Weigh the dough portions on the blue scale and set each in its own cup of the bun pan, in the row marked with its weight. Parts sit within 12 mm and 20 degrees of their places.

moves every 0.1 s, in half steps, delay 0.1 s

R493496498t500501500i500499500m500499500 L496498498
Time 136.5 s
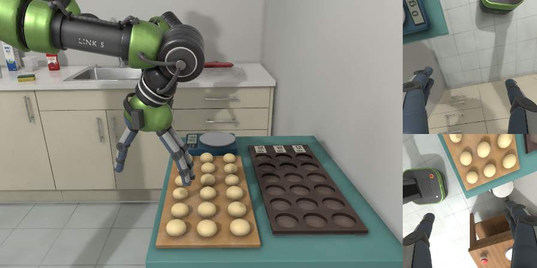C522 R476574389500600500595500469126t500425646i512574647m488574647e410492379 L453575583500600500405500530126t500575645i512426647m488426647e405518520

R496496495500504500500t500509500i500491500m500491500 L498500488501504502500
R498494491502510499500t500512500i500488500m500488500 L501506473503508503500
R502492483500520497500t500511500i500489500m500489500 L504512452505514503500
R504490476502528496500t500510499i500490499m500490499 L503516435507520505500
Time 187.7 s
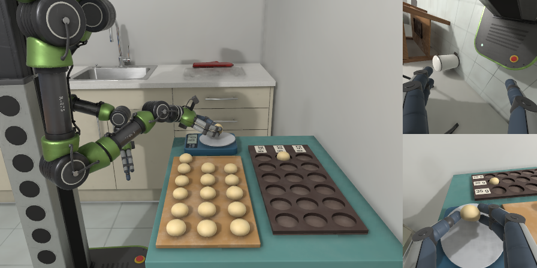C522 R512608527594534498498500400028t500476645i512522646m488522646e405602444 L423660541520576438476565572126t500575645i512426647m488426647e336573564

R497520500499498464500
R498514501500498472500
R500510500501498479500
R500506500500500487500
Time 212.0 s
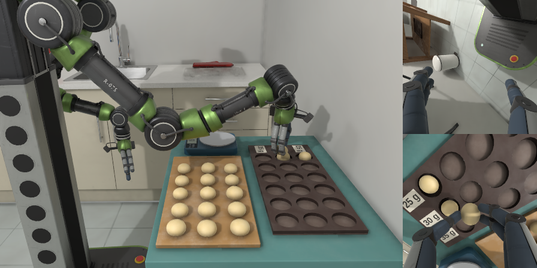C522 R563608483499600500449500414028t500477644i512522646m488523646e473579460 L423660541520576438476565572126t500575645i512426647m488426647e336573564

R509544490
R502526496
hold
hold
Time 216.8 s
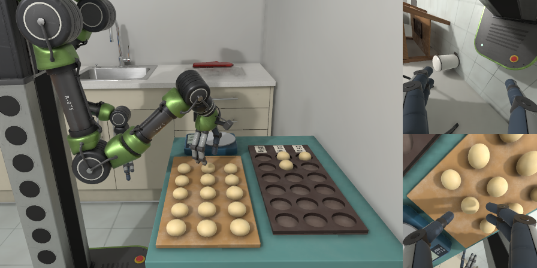C522 R503608475500600500445500416058t500462645i512537646m488537646e423602454 L423660541520576438476565572126t500575645i512426647m488426647e336573564

R499540498t500505500
R500538500t500505500i500495500m500495500
R499530498t500503500i500498500m500498500
R500520500t500506499i500495500m500495500
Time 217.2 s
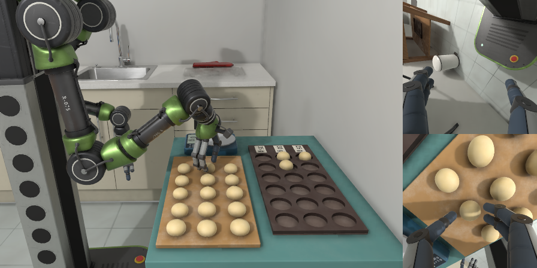C522 R503615475500600500445500416046t500468645i512531646m488531646e420602454 L423660541520576438476565572126t500575645i512426647m488426647e336573564

R500510500t500501500i500499500m500499500
Rt500504499i500497499m500497499
Rt500499500i500500501m500500501
Ri500500501m500500501
Rt500498501i500501501m500501501
Rt500503501i500496500m500496500
Ri500494499m500494499
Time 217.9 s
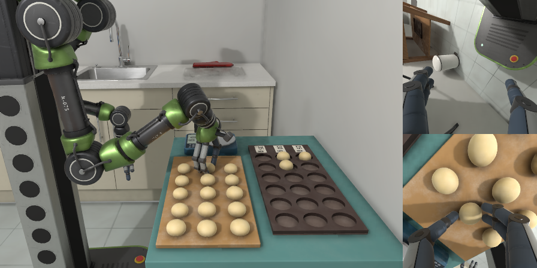C522 R503617475500600500445500416042t500470645i512529647m488529647e418602454 L423660541520576438476565572126t500575645i512426647m488426647e336573564

Rt500505500
Rt500501500i500494500m500499500
Rt500503499i500498500m500498500
Rt500507498i500497499m500495499
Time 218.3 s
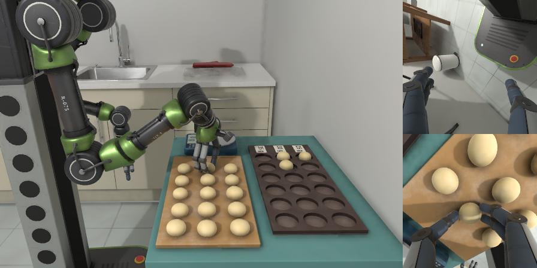C522 R503617475500600500445500416036t500472646i512525647m488526647e418602454 L423660541520576438476565572126t500575645i512426647m488426647e336573564

Rt500509497i500495498m500493498
Rt500507498i500496498m500495498
Ri500495499m500494499
R498488501
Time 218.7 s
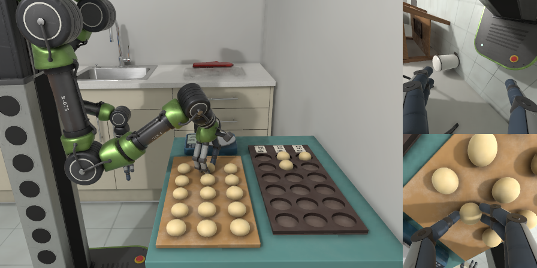C522 R503617475500600500445500416033t500475645i512525646m488525646e418602454 L423660541520576438476565572126t500575645i512426647m488426647e336573564

R500474503t500506499i500495499
R503452519i500495499
R506438539
R512442568t500506499i500494499
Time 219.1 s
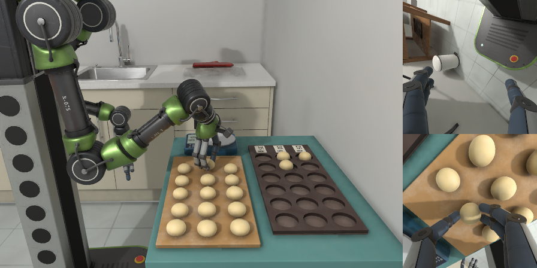C522 R503613476500600500445500416032t500475645i512524647m488524647e421602454 L423660541520576438476565572126t500575645i512426647m488426647e336573564

R516458591500498500500m500494498
R517478608t500507498
R519490614i500494498m500493498
R518496615502498499500t500508498i500494498
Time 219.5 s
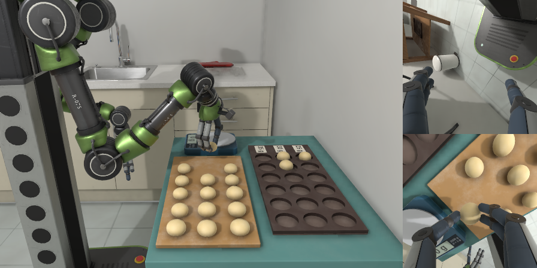C522 R507604493500600499446499416030t500476645i512523647m488523646e432600460 L423660541520576438476565572126t500575645i512426647m488426647e336573564

R519498614502496499500i500493498
R518502612
R519506607
R513518591502498499500
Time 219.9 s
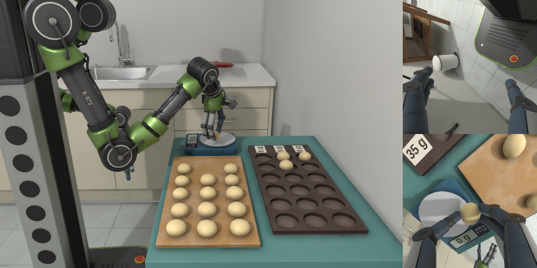C522 R510604512500600499447499415029t500477645i512523646m488523646e437598466 L423660541520576438476565572126t500575645i512426647m488426647e336573564

R511526569
R505528540
R503522519
R499514506
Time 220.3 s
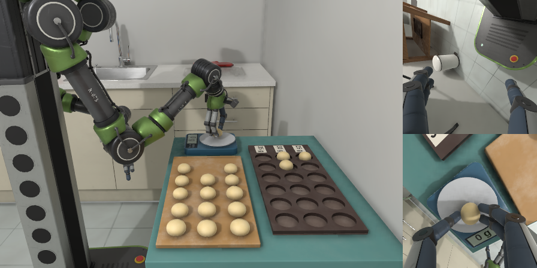C522 R512609526500600499448499414029t500477645i512523646m488523646e440596471 L423660542520576438476565572126t500575645i512426647m488426647e336573564

hold
hold
hold
R499500498t500505499i500495499m500495499
Rt500502500i500498500m500498500
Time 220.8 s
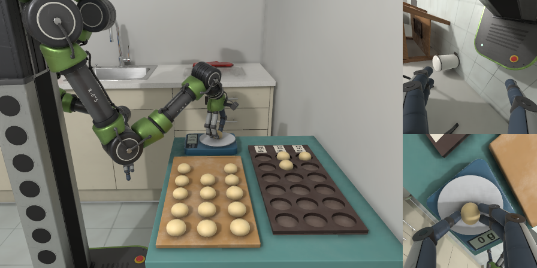C522 R512611527500600500448500414029t500477645i512522646m488523646e439596471 L423660542520576438476565572126t500575645i512426647m488426647e336573564

R499502498t500499500i500501500m500501500
Rt500498500i500502500m500502500
R499498498t500497500i500504500m500504500
Rt500496500i500505500m500505500
Rt500495500i500505500m500505500
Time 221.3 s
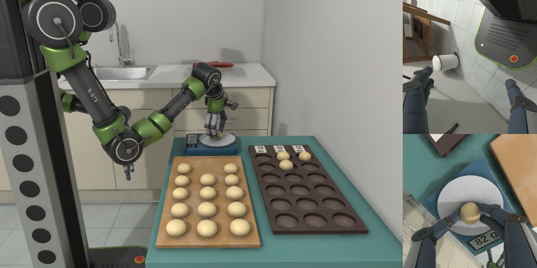C522 R512611527500600500448500414034t500474645i512525647m488525646e439596471 L423660541520576438476565572126t500575645i512426647m488426647e336573564

R499498498
Rt500497500i500502500
hold
hold
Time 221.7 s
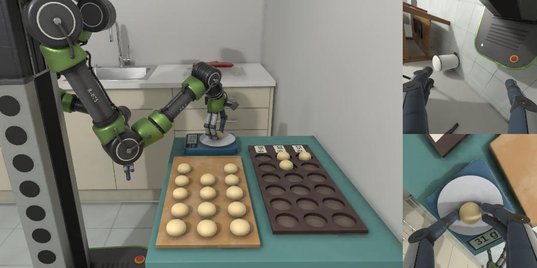C522 R512611527500600500448500414043t500469645i512529647m488529647e439596471 L423660541520576438476565572126t500575645i512426647m488426647e336573564

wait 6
Rt500505500i500495500m500495500
hold
Ri500495500m500495500
Rt500499500i500495500m500495500
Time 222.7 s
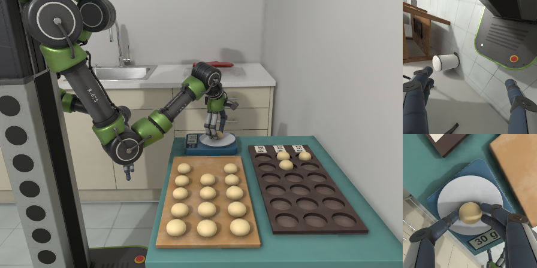C522 R512611527500600500448500414037t500472645i512526647m488526647e439596471 L423660541520576438476565572126t500575645i512426647m488426647e336573564

Rt500502500i500498500m500498500
Rt500506499i500497499m500497499
Rt500510497i500496498m500496498
Ri500495498m500495498
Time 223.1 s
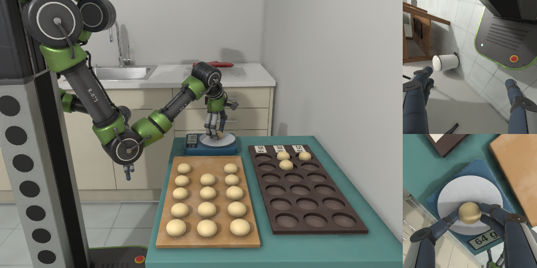C522 R512611527500600500448500414035t500473645i512525647m488525647e439596471 L423660541520576438476565572126t500575645i512426647m488426647e336573564

R502492496t500509497i500493498m500493498
R504482492t500507498
R518472477t500507499
R538470452
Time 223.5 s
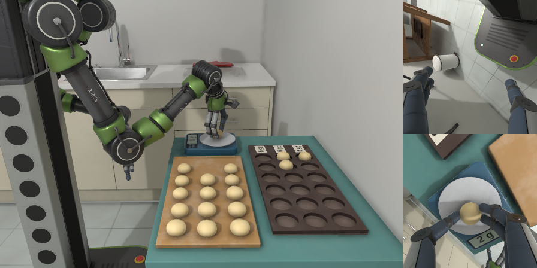C522 R513608525500600500448500414032t500475644i512524646m488524646e441596471 L423660542520576438476565572126t500575645i512426647m488426647e336573564

R560474429
R572486411
R580494402
R583498400500498500500
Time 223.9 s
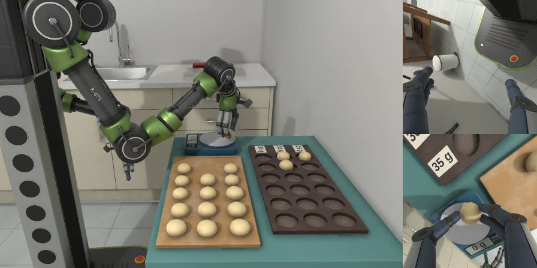C522 R526605511500600500448500414030t500476645i512524646m488524646e448594468 L423660541520576438476565572126t500575645i512426647m488426647e336573564

R583498400
R583498400
R583498400
R581498401
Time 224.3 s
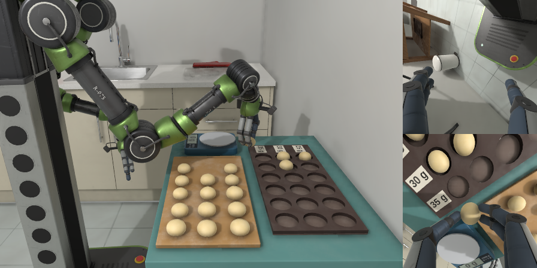C522 R542605492500600501449500414030t500477645i512523646m488523646e458590462 L423660541520576438476565572126t500575645i512426647m488426647e336573564

R581498401i500493499m500493499
R581498401
R578506403
R575520409t500507498
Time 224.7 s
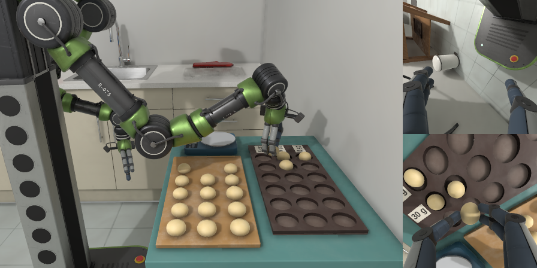C522 R557605474500600501449500414029t500476645i512522646m488522646e469583455 L423660541520576438476565572126t500575645i512426647m488426647e336573564

R562538425
R542554447
R521556472499498498500
R508542488
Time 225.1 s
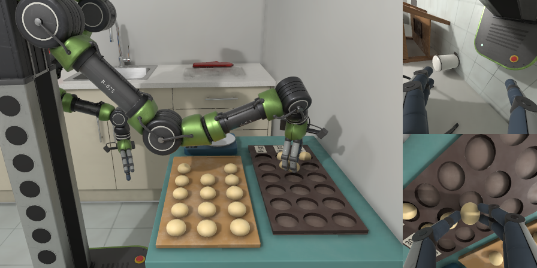C522 R566614463500600500449500414028t500477645i512522646m488522646e474579451 L423660541520576438476565572126t500575645i512426647m488426647e336573564

R500524497
R500510500
hold
hold
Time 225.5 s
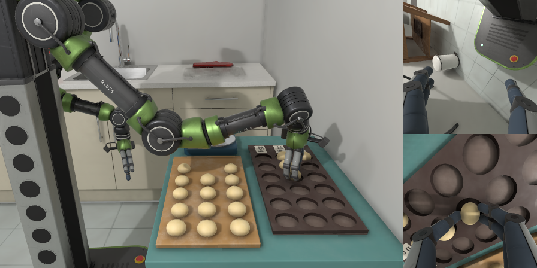C522 R567618463500600500450500414028t500477645i512522646m488522646e473579451 L423660541520576438476565572126t500575645i512426647m488426647e336573564

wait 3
R496498501
R496496501
hold
hold
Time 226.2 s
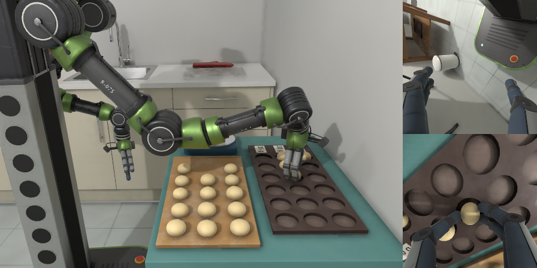C522 R567618463500600500450500414028t500477645i512522646m488522646e473579451 L423660541520576438476565572126t500575645i512426647m488426647e336573564

hold
Rt500504499i500497499m500497499
R497496500t500499500i500499500m500499500
R497494500t500498500i500502500m500502500
R497492500t500497500i500503500m500503500
R496480501t500497500i500504500m500504500
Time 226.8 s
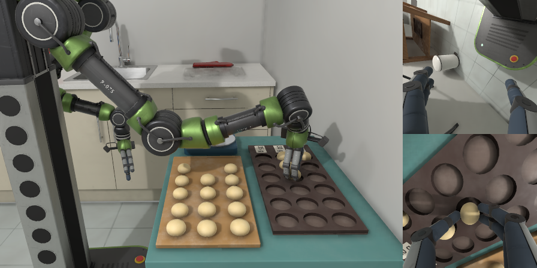C522 R566617463500600500450500414031t500475645i512523647m488523646e473579451 L423660541520576438476565572126t500575645i512426647m488426647e336573564

R491464502t500492500i500509500m500509500
R477448506t500490500i500512500m500511500
R458442509t500491501
R436452514m500506500
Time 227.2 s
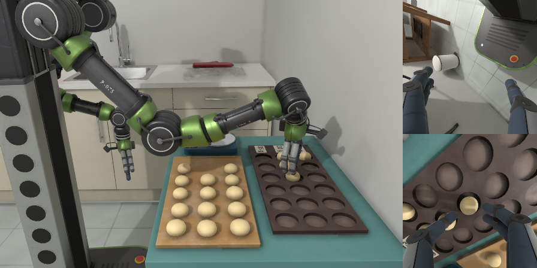C522 R563609464501600500450500414051t500465645i512534647m488534647e472581451 L423660541520576438476565572126t500575645i512426647m488426647e336573564

R420468517
R407484520
R399492522
R391498526
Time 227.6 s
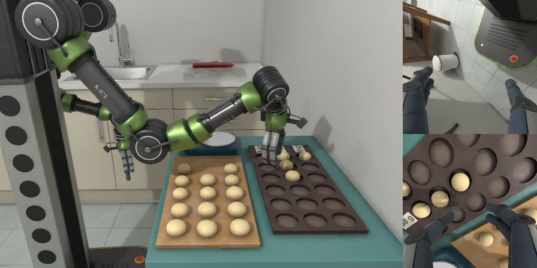C522 R547605467501600500450500414056t500463646i512536646m488536647e461588453 L423660541520576438476565572126t500575645i512426647m488426647e336573564

R388500525
R390504524
R399506522
R422510518
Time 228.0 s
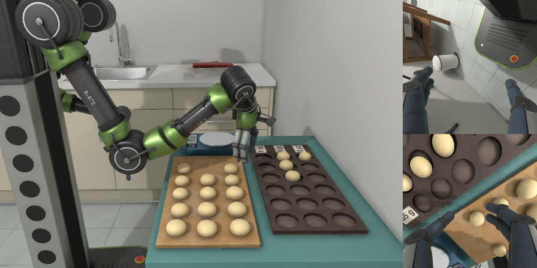C522 R528605472501600500450500414056t500463646i512536646m488536647e446596454 L423660541520576438476565572126t500575645i512426647m488426647e336573564

R446514511
R471514506
R486512502
hold
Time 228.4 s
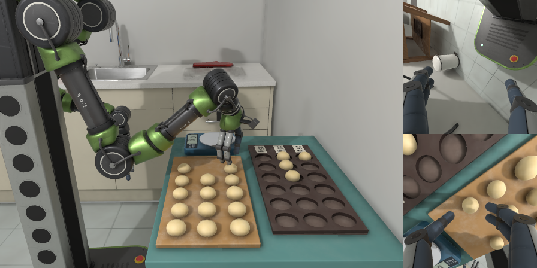C522 R520608473501600500450500414056t500463646i512536646m488536647e439598454 L423660541520576438476565572126t500575645i512426647m488426647e336573564

hold
hold
R500500500
R500500500500502500500
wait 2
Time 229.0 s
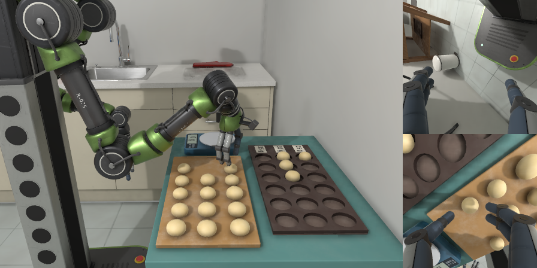C522 R520608473500600500449500414056t500463646i512536646m488536647e439598454 L423660541520576438476565572126t500575645i512426647m488426647e336573564

R500514500t500504500i500496500m500496500
R502530499t500505500i500495500m500495500
R502540499t500505500m500495500
R499538498t500505500i500495500m500495500
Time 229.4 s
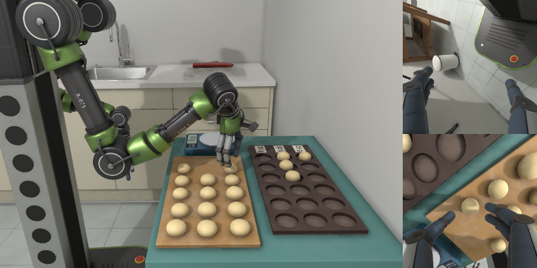C522 R521612473500600500449500414049t500466646i512533647m488533647e437599454 L423660541520576438476565572126t500575645i512426647m488426647e336573564

R499530498t500501500i500499500m500499500
R497520500t500505499i500497500m500497500
Rt500502500i500497500m500497500
Rt500504499
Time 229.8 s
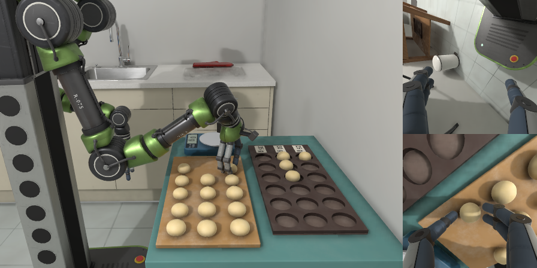C522 R521617473500600500449500414044t500469646i512531647m488530647e435599454 L423660541520576438476565572126t500575645i512426647m488426647e336573564

Rt500500501
Rt500499500
Rt500499500
Rt500505500i500496500m500496500
Ri500495500m500495500
Rt500505500i500495500m500495500
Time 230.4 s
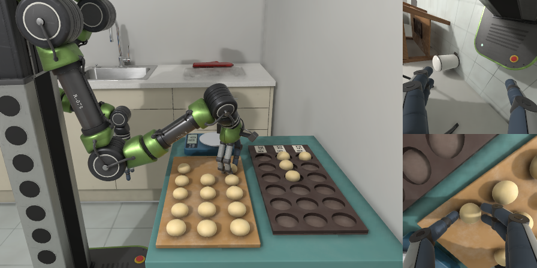C522 R521617473500600500449500414036t500473646i512526647m488526647e434599454 L423660541520576438476565572126t500575645i512426647m488426647e336573564

Rt500500499i500495500m500500499
R500500500t500504499i500499499m500498499
Rt500507498i500497499m500495499
Rt500509498i500496499m500494499
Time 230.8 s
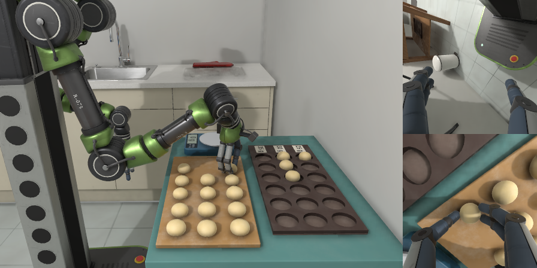C522 R521617473500600500449500414033t500474645i512524647m488525646e435599454 L423660541520576438476565572126t500575645i512426647m488426647e336573564

Rt500506498i500496499m500495499
R499496498i500495499m500495499
R498486501t500505499
R498472504t500505499m500494499
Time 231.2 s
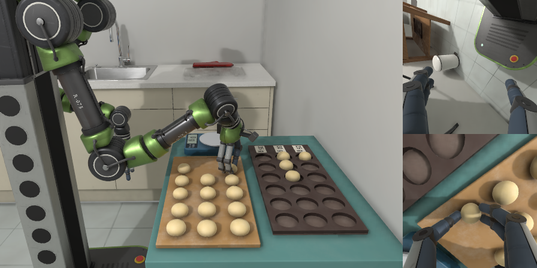C522 R521617473500600500449500414030t500477645i512524647m488525646e435599454 L423660541520576438476565572126t500575645i512426647m488426647e336573564

R495452519
R494436539t500506499i500495499
R488440570
R484456594i500495498m500494498
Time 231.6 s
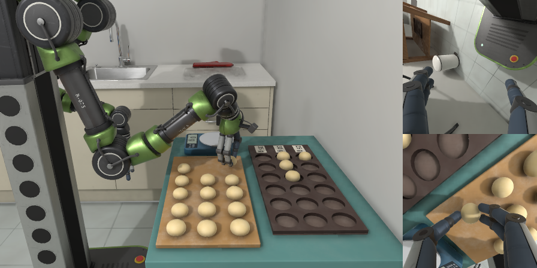C522 R520610476500600500449500414029t500477645i512523646m488524647e438599455 L423660541520576438476565572126t500575645i512426647m488426647e336573564

R480478610t500507498i500494498
R481490618m500493498
R479498619
R479500619
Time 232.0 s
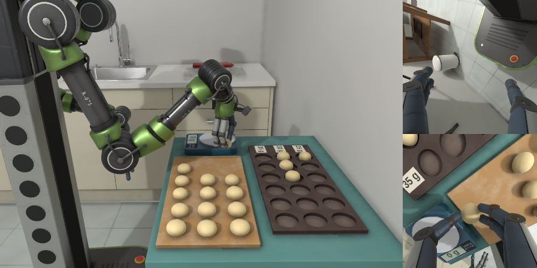C522 R517604498500600499449500414028t500478645i512522646m488523646e440597463 L423660541520576438476565572126t500575645i512426647m488426647e336573564

R479502616t500507498
R482506609i500494499
R485518591
R486528571t500507498
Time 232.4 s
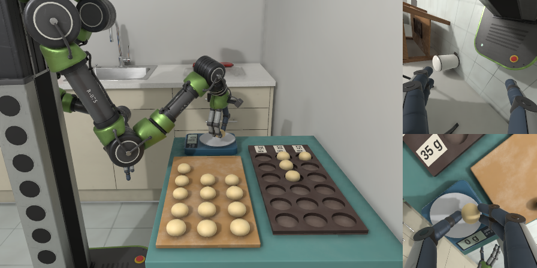C522 R514605519500600499449499414027t500478645i512522646m488522646e441596470 L423660542520576438476565572126t500575645i512426647m488426647e336573564

R491530542
R495524519
R498514504
hold
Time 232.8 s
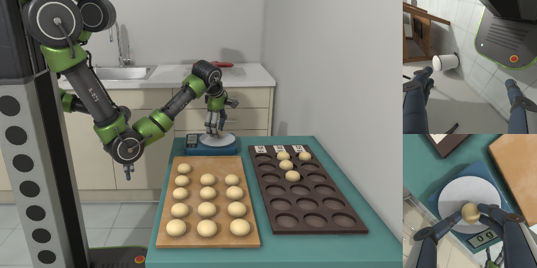C522 R512610527500600500449500414026t500478645i512521646m488522646e440596471 L423660542520576438476565572126t500575645i512426647m488426647e336573564

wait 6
R500500497
hold
hold
hold
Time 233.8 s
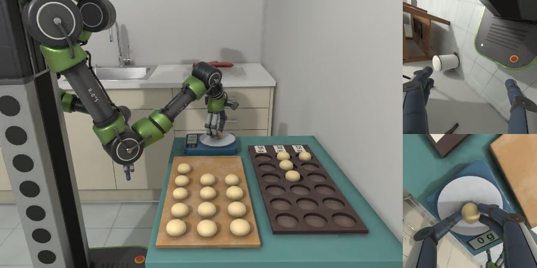C522 R513611526500600500449500414026t500478645i512521646m488522646e440596471 L423660541520576438476565572126t500575645i512426647m488426647e336573564

R497500500t500503499i500497499m500497499
R497502500t500499500i500499500m500499500
Rt500498500i500502500m500502500
R499500498t500497500i500503500m500503500
R500498497t500497500i500504500m500505500
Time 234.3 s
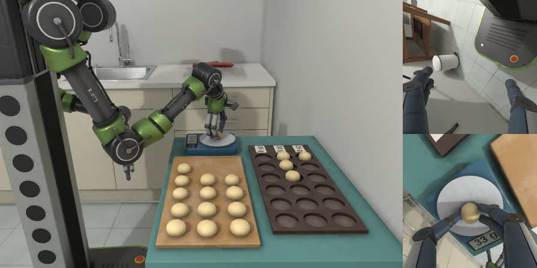C522 R512611526500600500449500414030t500476645i512523646m488524646e439596471 L423660541520576438476565572126t500575645i512426647m488426647e336573564

R502498496t500495500i500505500m500505500
hold
Rt500497500i500503500
R499498498i500502500
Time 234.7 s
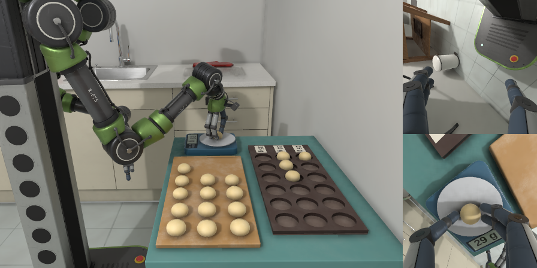C522 R513611526500600500449500414039t500471645i512527646m488528646e440596471 L423660541520576438476565572126t500575645i512426647m488426647e336573564

hold
Rt500499500
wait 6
Rt500504500i500495500m500496500
hold
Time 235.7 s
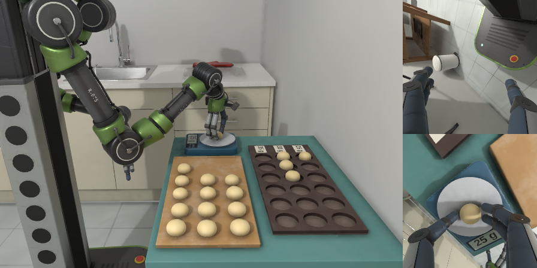C522 R513611526500600500449500414040t500471645i512528646m488528646e440596471 L423660541520576438476565572126t500575645i512426647m488426647e336573564

Rm500496500
Rt500504500i500495500m500496500
Rt500499500i500495500m500501500
Ri500499500
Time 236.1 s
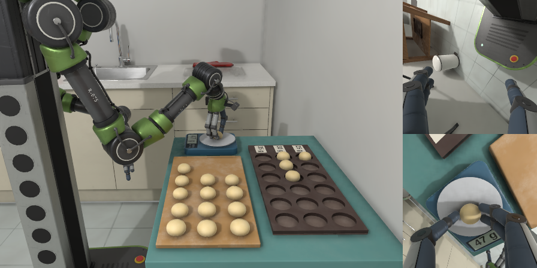C522 R513611526500600500449500414034t500474645i512523647m488525646e440596471 L423660541520576438476565572126t500575645i512426647m488426647e336573564

Rt500503499i500499499m500498499
Rt500508498i500497499m500495499
Rt500506499i500498499m500496499
Rt500503500m500497500
